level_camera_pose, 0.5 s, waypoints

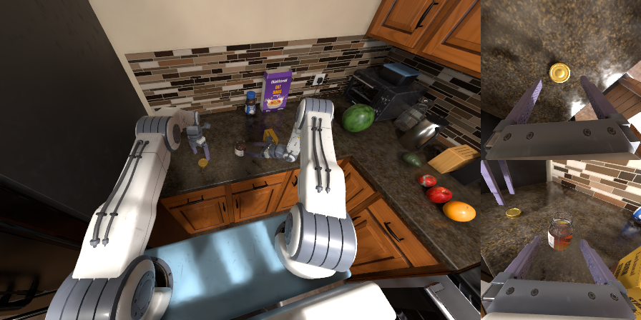R 58 667 627, -74 42 52, 58 0 82, 80. L -214 669 580, 0 100 0, 85 0 -52, 80. Camera 748, 0 78 63, 100 0 0
R515667407426542552558500582080 L446667395500600500585500448080

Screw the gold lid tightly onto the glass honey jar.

R500677417 L446683395
